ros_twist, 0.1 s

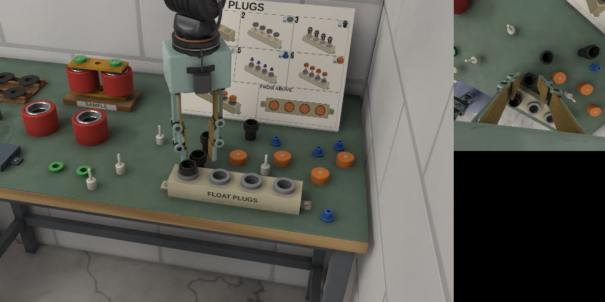R 759 -367 55, 0 0 -100, 42 -91 0, 50. Base. Camera -65 -571 661, 80 14 -58, 18 -98 2

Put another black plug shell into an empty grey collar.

twist: {linear: {x: 0.000, y: 0.000, z: -0.005}, angular: {x: 0.01, y: 0.02, z: 0.00}}
gripper: {position: 0.028}
cmd_vel: {linear: {x: 0.000, y: 0.000}, angular: {z: 0.00}}
